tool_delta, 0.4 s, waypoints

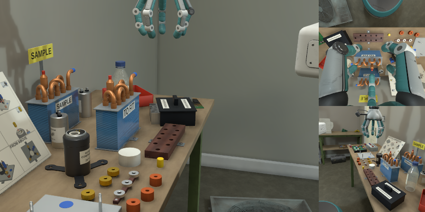R 12 101 1004, 0 100 0, -93 0 -36, 84, tips 0 -50 147, 48 -15 147, 29 41 147, -29 41 147, -48 -16 147. Base. Camera 414, 0 29 96, 100 -1 0

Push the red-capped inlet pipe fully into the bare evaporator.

done
